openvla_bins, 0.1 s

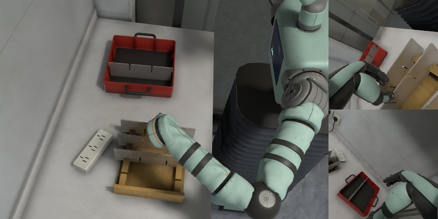R 164 -385 890, -6 59 81, -99 -12 1, 81, tips 13 -10 103, 18 89 104, 3 90 105. L -23 76 986, -26 55 80, -11 80 -59, 22, tips 13 -22 105, 20 -56 106, 5 -57 105. Base. Camera 964, 7 -59 -81

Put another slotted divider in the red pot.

128 128 128 128 128 128 255 128 128 128 128 128 128 128 128 128 128 130 130 128 127 128 69 128 128 128 128 128 128 128 128 128 128 128 128
